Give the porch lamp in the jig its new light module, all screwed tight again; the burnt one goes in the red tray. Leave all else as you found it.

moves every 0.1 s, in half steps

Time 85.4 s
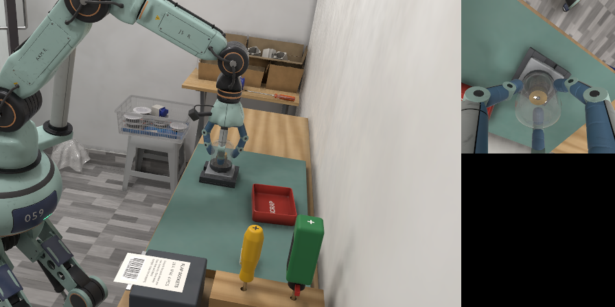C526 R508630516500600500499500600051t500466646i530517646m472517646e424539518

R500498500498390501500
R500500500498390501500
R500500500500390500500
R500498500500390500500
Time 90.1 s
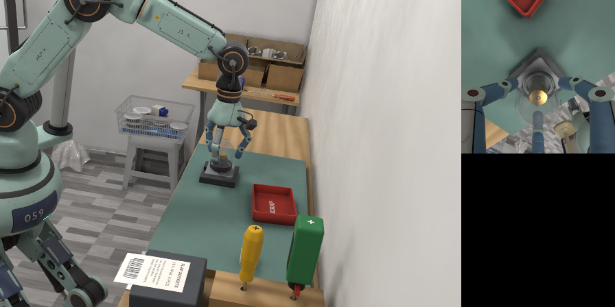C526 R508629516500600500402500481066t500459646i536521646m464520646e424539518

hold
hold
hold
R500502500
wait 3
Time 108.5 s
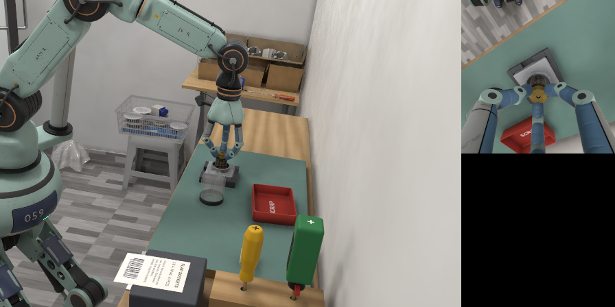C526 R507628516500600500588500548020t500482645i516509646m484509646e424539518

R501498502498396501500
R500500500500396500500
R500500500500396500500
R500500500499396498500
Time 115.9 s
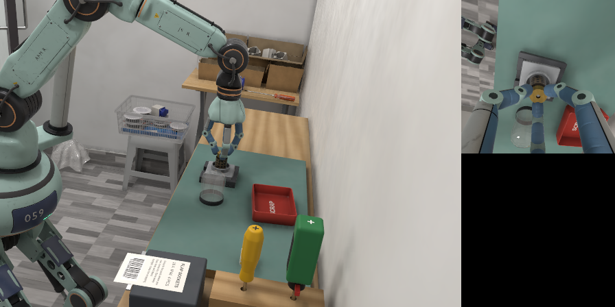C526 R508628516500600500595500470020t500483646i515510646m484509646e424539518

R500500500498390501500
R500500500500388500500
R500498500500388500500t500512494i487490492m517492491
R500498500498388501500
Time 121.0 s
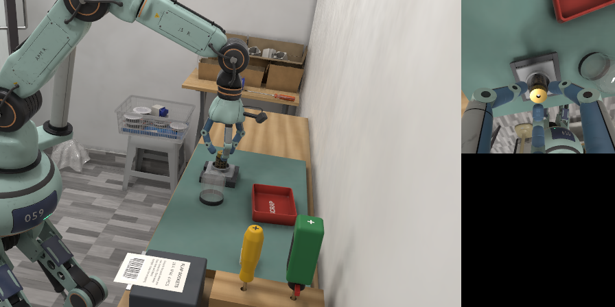C526 R508628516500600500416500445036t500474646i523513647m478513646e424539518

R500500500500586500500
R500500500500542500500
hold
hold
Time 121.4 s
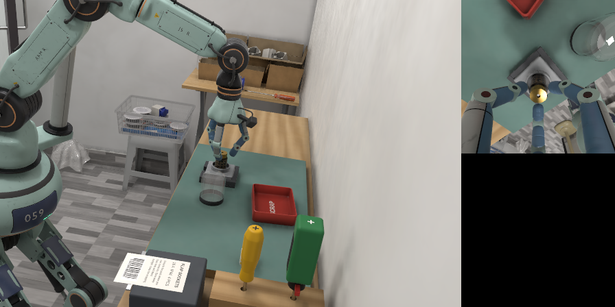C526 R508628516500600500402500482036t500474646i523513647m478513646e424539518

Rt500506500i495497500m504497500
Rt500512500i490494500m510494500
Rt500509500i493496500m507496500
Rt500504499i494497498m505497498
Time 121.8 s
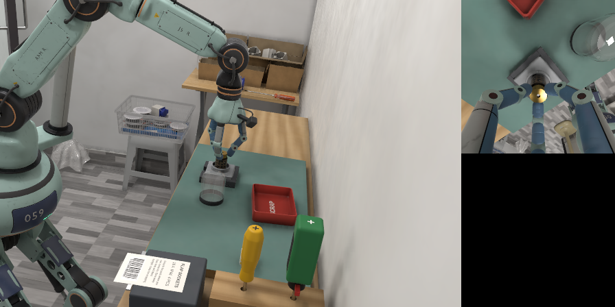C526 R508628516500600500402500481022t500481647i517510647m483510647e424539518

Rt500507496i489494494m509495495
Rt500512493i484491490m515491491
R500500500500492500500
R500500500500456500500
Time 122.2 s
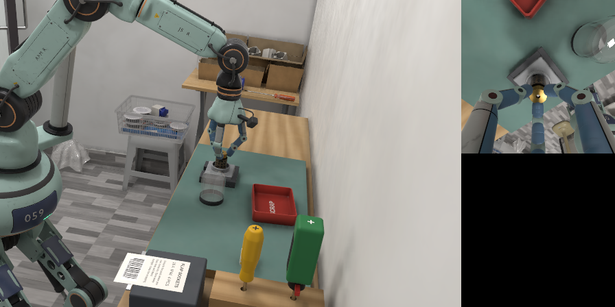C526 R508628516500600500403500475020t500482646i515509646m484508646e424539518

R500498500498418501500i486491492
R500498500498400501500i487491492m515493492
R500498500500396500500
R498498501500396500500
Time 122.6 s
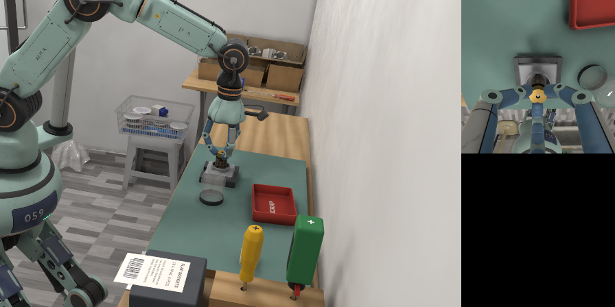C526 R508628516500600500446500416020t500482646i515509646m484508646e424539518

R498498501500396500500
R500500500500396500500
R500500500500396500500
R500498500498398501500t500510495i487490492m515493492
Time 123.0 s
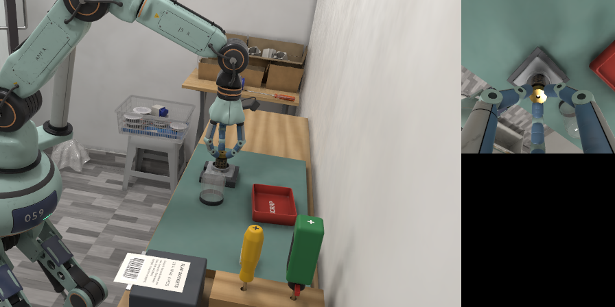C526 R508628516500600500520500402020t500482646i515509646m484508646e424539518

R500498500498398501500
R500498500500396500500
R500498500500396500500
R500500500500396500500
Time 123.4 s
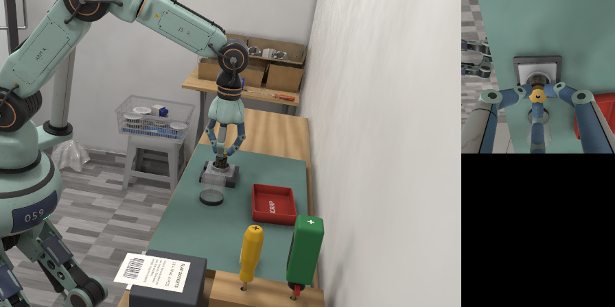C526 R508628516500600500583500445020t500482646i515509646m484508646e424539518

R500500500500394500500
R500498500500396500500
R500498500498398501500
R500498500497398500500
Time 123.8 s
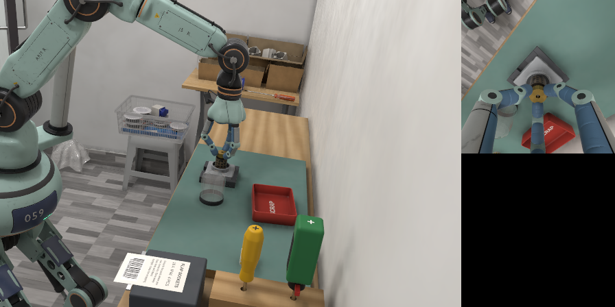C526 R508628516500600500598500519020t500482646i515509646m484508646e424539518

R500498500500396500500
R500498500500396500500
R500500500498396501500
R500498500498396501500
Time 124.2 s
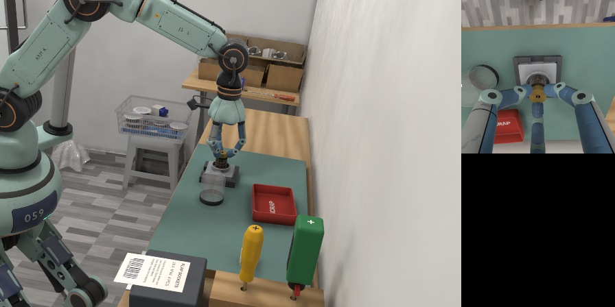C526 R508628516500600500555500583020t500482646i515509646m484508646e424539518

R500498500500396500500t500511495i488490492
R500498500500398500500
R500498500500396500500
R500500500499396498500
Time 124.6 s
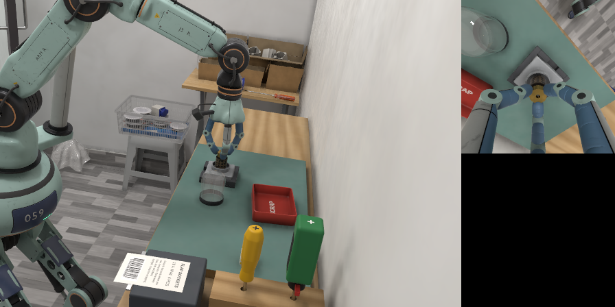C526 R508628516500600500481500598020t500482646i516508646m484509646e424539518

R498500501497396500500
R498498501498396501500
R500498500498396501500
R500498500500396500500
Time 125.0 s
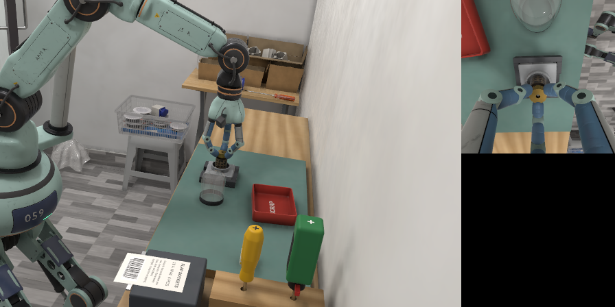C526 R508628516500600500417500556020t500482646i516508646m484509645e424539518

R500498500500402500500
R500498500500438500500
hold
hold
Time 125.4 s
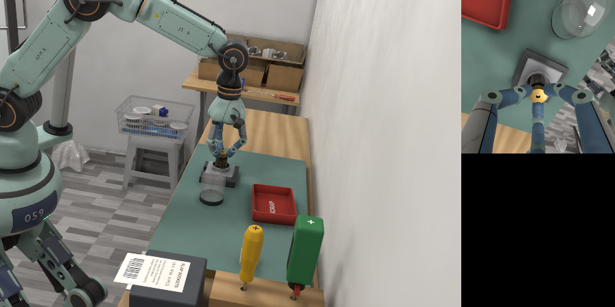C526 R508628516500600500403500523020t500482646i516508646m485509645e424539518

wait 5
Rt500506498i493495497m507496497
Rt500501500i499500500m501500500
R500498500500504500500t500498500i502501500m498501500
R500498500500516500500t500496500i503502500m497502500
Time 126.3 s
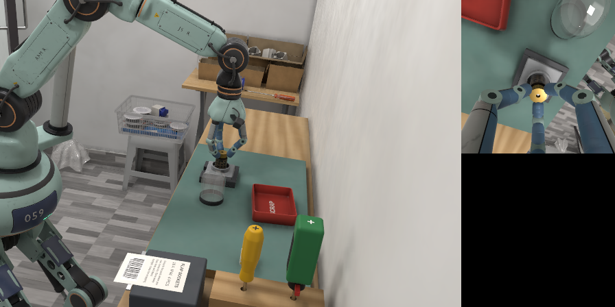C526 R508627516500600500403500524023t500480646i518509646m483510646e424539518

R500498500500552500500t500496499i503502499m496502499
R500500500500588500500
R500502500500606500500t500498500i503502500m497502500
R500502500502610499500t500498501m498501501
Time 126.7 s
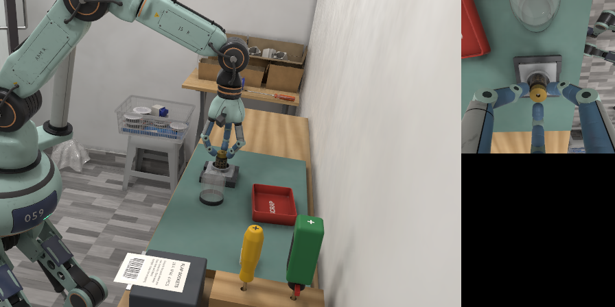C526 R508627516500600500431500572031t500476646i521511646m480512645e424539518

R500500500502610499500t500498501m498501501
R500498500500610500500i501501501
R500500500500612500500t500499500
R500500500502610499500
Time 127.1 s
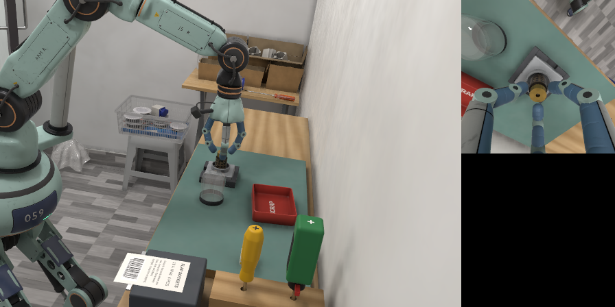C526 R508627516500600500507500600035t500475647i522512647m478512646e423539518

R500500500502610499500
R500500500503610500500
R500500500503610500500
R500500500500608500500
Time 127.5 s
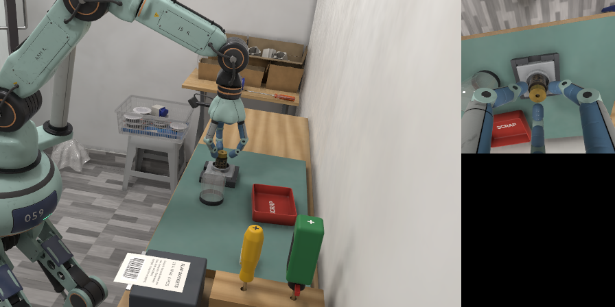C526 R508627516500600500579500562035t500474646i523513647m478512646e423539518

R500500500500610500500
R500500500502610499500
R499500498502610499500
R500500500500610500500
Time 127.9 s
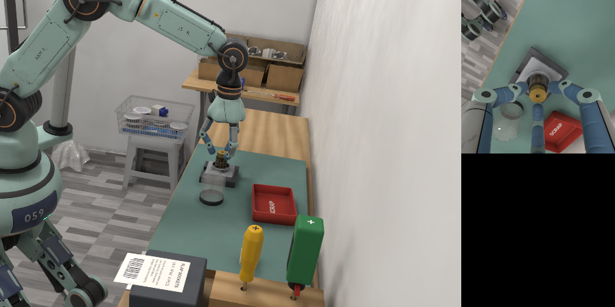C526 R507627516500600500599500484035t500474646i523513647m478512646e423539518

R500500500500612500500
R500500500502610499500
R500500500502610499500
R500500500502610499500
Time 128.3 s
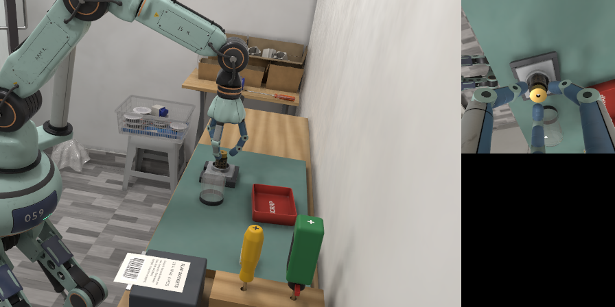C526 R508627516500600500554500416035t500474646i523513647m478512646e423539518

R500500500502610499500
R500500500500610500500
R500500500500610500500
R500500500502610499500
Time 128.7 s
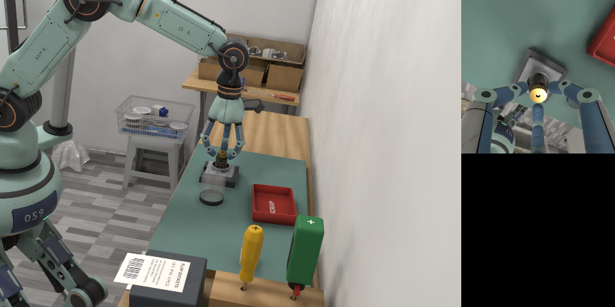C526 R508627516500600500474500403035t500474646i523513647m478512646e424539518

R500500500502610499500
R500500500500610500500
R500500500500610500500
R500500500502604499500
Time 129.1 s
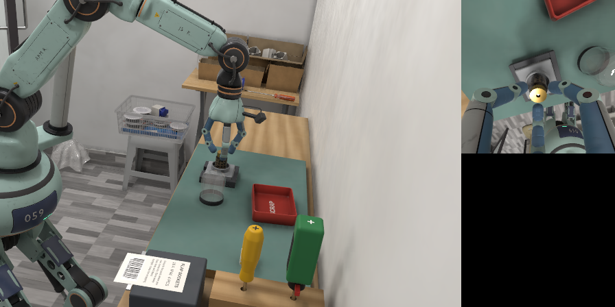C526 R508627516500600500411500454035t500474646i523513647m478512646e424539518

R500500500502564499500
R500500500500522500500
hold
hold
